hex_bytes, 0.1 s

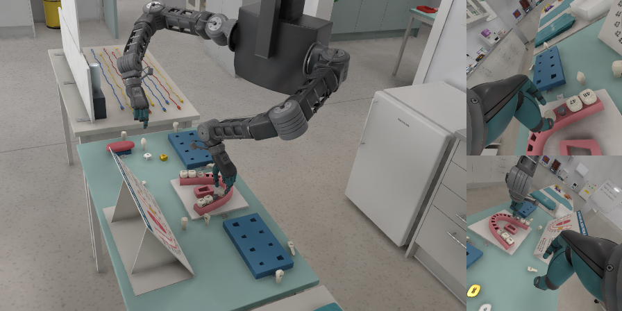R -274 842 1457, 0 100 0, 43 -1 -90, 29, tips 15 17 124, 15 77 125, 6 44 74, -10 40 66. L 50 997 1283, -1 100 2, -71 -2 70, 20, tips 15 -22 124, 15 -71 125, 6 -43 73, -10 -41 65. Base. Camera 1082, 5 55 83, 100 -9 0

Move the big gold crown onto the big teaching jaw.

800800800800800800B3D80080080080080080080080080080080080087F7647818007FE911B7C800800800800800800800800800800800800800800800
